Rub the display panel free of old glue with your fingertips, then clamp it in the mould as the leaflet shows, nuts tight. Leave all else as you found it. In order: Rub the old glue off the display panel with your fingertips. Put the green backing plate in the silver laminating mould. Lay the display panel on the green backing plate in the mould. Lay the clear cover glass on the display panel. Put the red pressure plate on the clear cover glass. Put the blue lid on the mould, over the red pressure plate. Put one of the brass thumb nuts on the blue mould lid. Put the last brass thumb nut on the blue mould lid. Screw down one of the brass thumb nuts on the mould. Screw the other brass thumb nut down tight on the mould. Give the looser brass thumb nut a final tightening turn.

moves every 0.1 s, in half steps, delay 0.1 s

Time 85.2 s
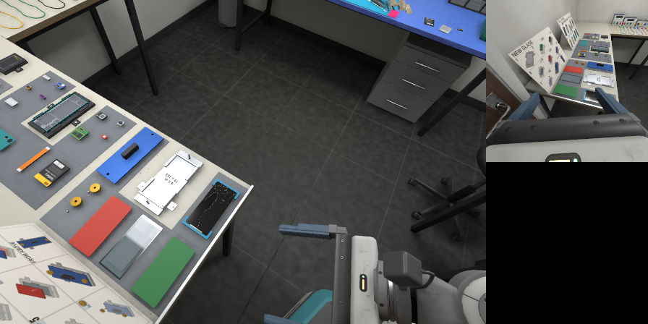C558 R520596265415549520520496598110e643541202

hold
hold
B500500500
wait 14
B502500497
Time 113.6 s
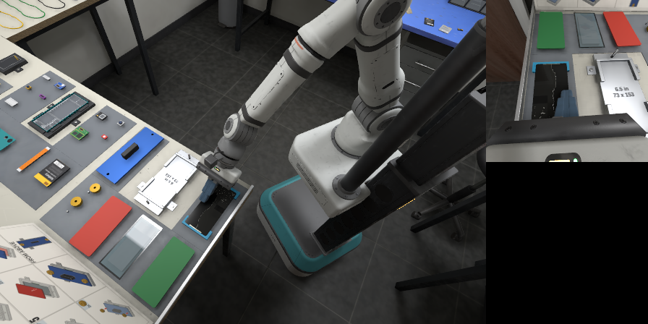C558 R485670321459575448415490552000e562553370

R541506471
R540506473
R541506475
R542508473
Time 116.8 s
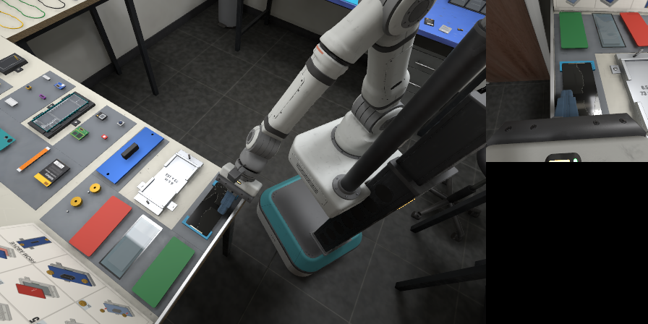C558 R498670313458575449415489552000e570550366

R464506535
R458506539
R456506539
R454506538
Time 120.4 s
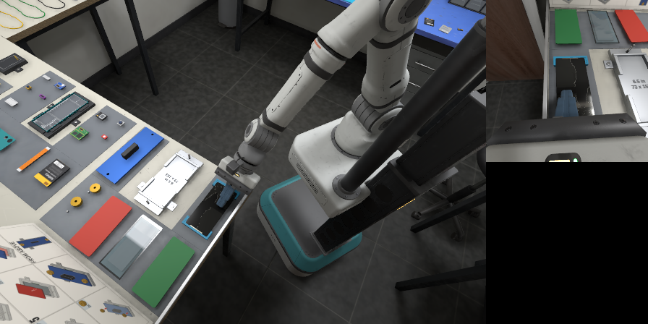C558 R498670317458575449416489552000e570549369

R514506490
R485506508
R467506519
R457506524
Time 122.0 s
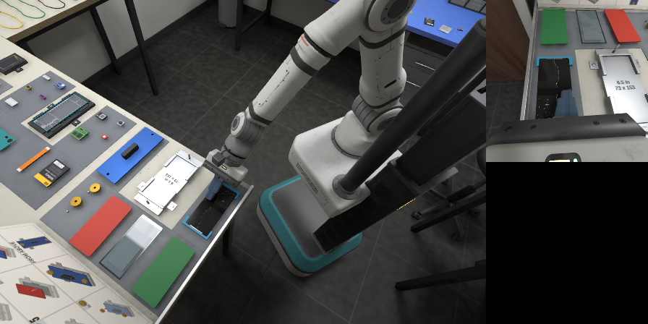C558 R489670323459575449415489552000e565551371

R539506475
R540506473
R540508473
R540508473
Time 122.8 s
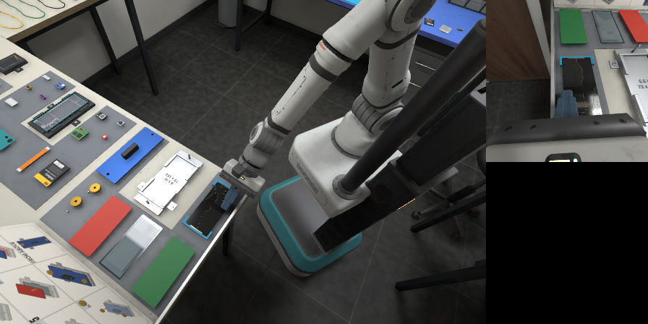C558 R500670316458575449415489552000e571549368

hold
hold
R487506507
R472506516
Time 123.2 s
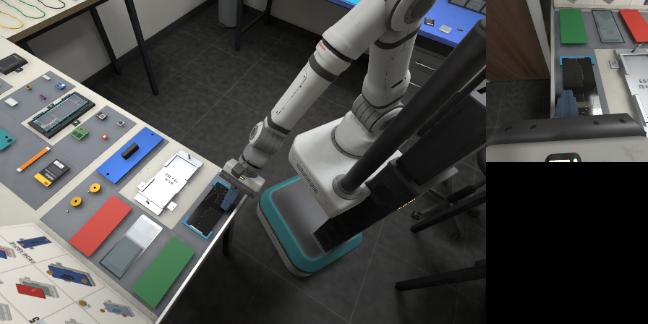C558 R500670316459575449415489552000e571549368

R456506526
R451508529
R447508529
R447506527
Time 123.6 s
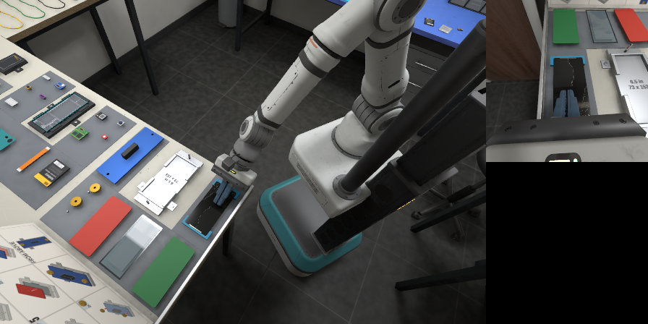C558 R494670320460575447415491551002e568550370

R448506525
R450506524
R479506508
R507506492
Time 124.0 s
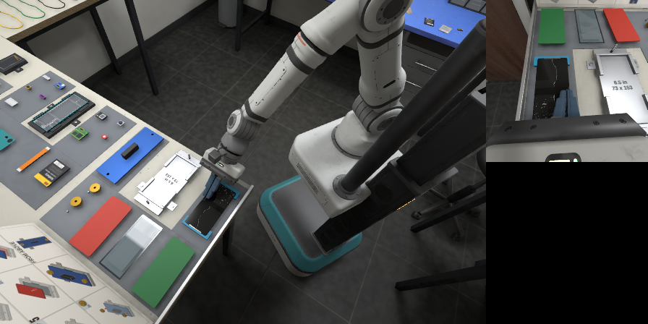C558 R486670325460576448415491551002e563552372

R528506479
R538506472
R541508471
R540508473
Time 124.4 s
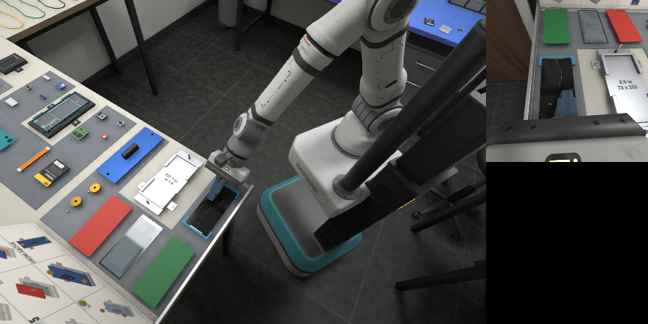C558 R491670322458575449416489552000e566551371

R543508472
R545508472
R543508472
R537508476
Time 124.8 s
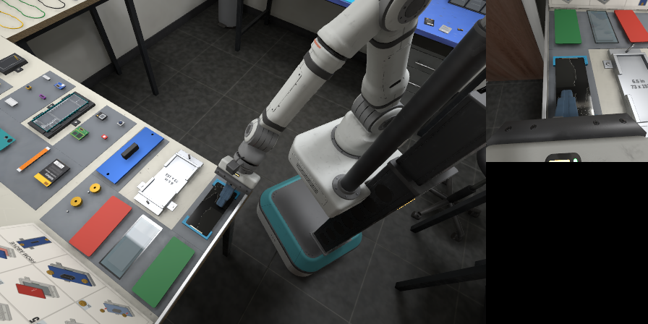C558 R498670318458575449416489553000e570549369

R511508491
R482508509
R467506519
R457508524
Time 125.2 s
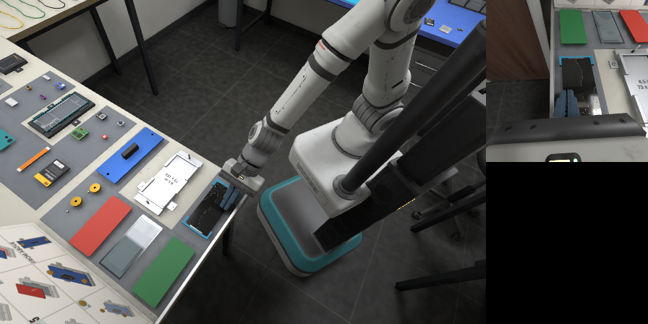C558 R499670317459575448415489552001e570549368

R454508525
R452508527
R450506526
R452506525
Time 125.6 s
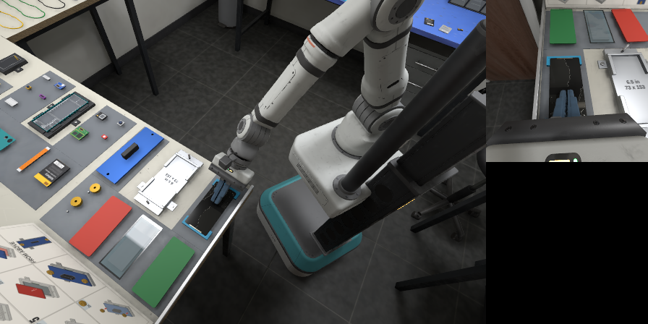C558 R492670321460575448415491551002e567550371

R453506521
R461506517
R484506505
R509506492
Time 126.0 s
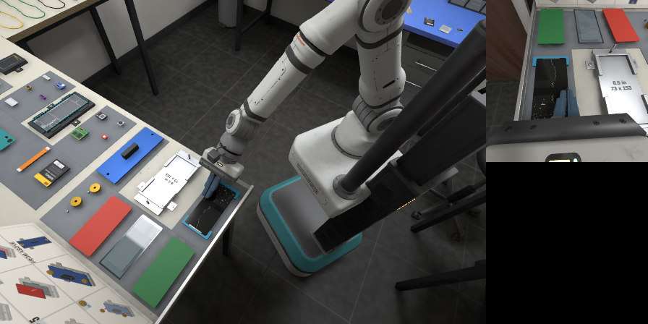C558 R486670325460576448415491551001e563552372

R527506481
R538506474
R541506471
R543508472
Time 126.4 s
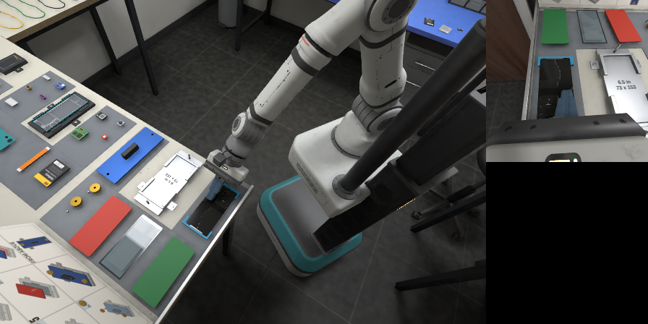C558 R490670322459575449415489552000e565551371

R545508472
R545508472
R545508470
R540508473
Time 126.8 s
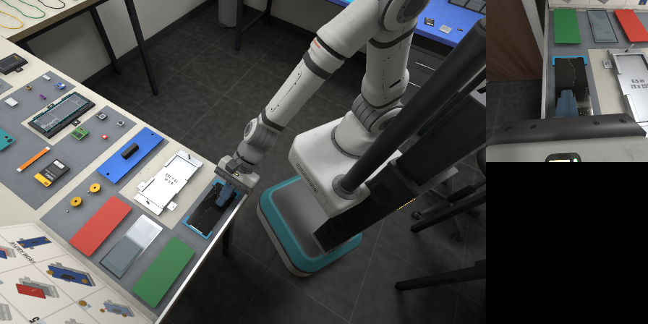C558 R497670318458575449416489552000e569549369

R514508488
R487508507
R469506518
R457508524
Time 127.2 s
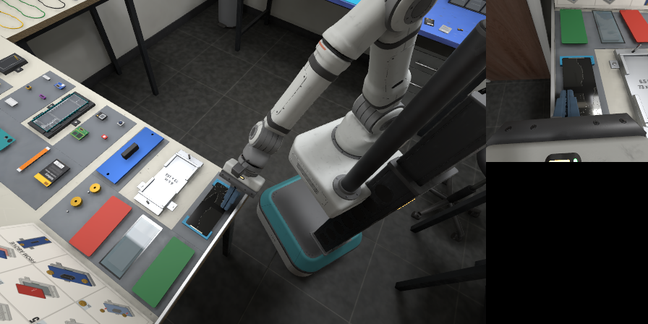C558 R499670317459575448415489552001e571549368

R455508523
R453508523
R452508525
R450506524
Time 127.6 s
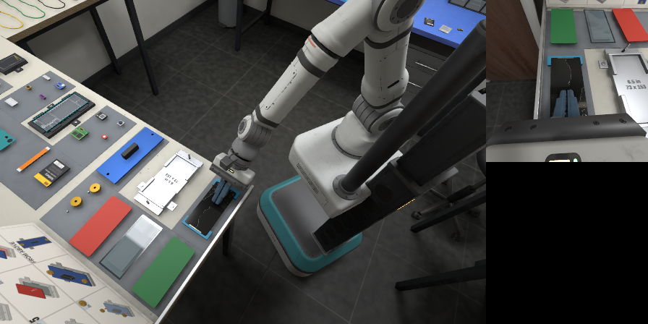C558 R493670321460575448415491551002e567550370

R453506523
R456506520
R481506507
R509506490
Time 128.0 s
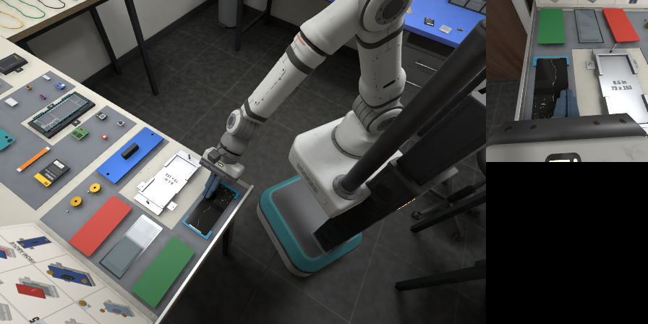C558 R486670325460576448415491551002e563552372

R528506479
R538506474
R538506472
R540508473
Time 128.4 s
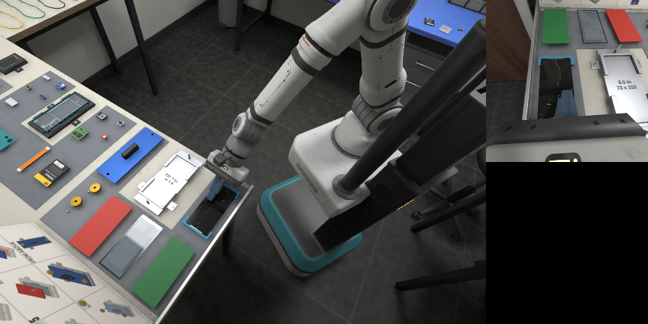C558 R490670322459575449415489552000e565551371

R540508473
R539508475
R539508475
R537508476
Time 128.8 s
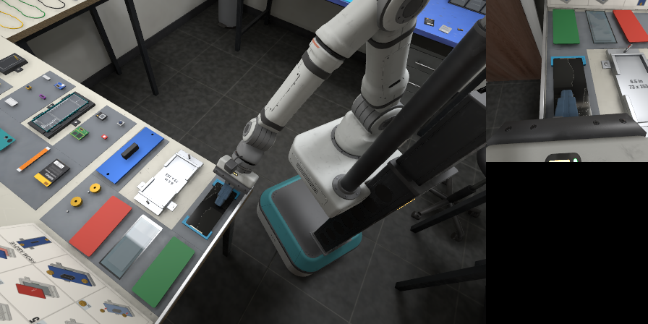C558 R497670318458575449416489552000e569549369

hold
R514508490
hold
hold
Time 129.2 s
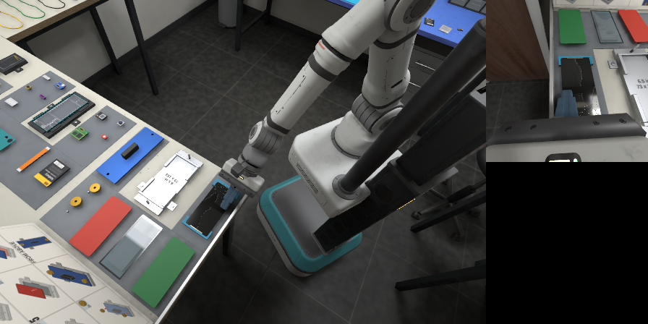C558 R500670316458575449416489552000e571549368

hold
R489506507
R474506517
R459506525
